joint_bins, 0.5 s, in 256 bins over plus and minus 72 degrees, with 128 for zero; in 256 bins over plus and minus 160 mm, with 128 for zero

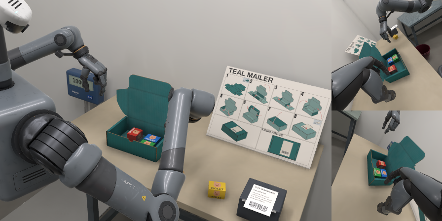R joints 30 35 -14 112 70 -91 -28, 548 -128 128, 2 3 -100, 29 96 3, 37, tips 17 9 124, 27 83 125, 6 44 75, -13 40 67. L joints 14 70 4 129 95 -80 -13, 469 241 199, -2 0 -100, -52 85 1, 29, tips 17 -15 123, 26 -77 125, 6 -44 75, -13 -40 66. Torso joints 622. Base. Camera -213 -839 801, 62 62 -48, 73 -69 5

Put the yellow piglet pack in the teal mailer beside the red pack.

110 137 150 133 119 134 142 100 128 128 128 128 128 128 128 128 128 128 128 128 128 128 128 128 128 128 128 78 128 128 128 128 128 128 128 128 128 128 128 128 128 128 128 128
